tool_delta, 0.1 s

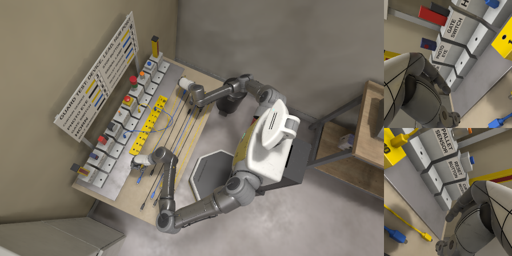R 101 1452 824, 17 83 53, -88 -11 46, 22, tips 14 24 134, 16 78 135, 7 47 80, -11 43 71. L -178 1435 234, -27 83 -48, 94 11 -33, 21, tips 14 -25 135, 16 -77 136, 7 -47 80, -11 -44 71. Base. Camera 1580, 10 94 33, 99 -10 0

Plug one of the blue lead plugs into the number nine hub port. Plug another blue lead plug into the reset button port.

R513493529500479489499t499500500i500500500m500501500r500501500 L488518552499479511500t500500500i500500499m500500500r500500499 B500500500
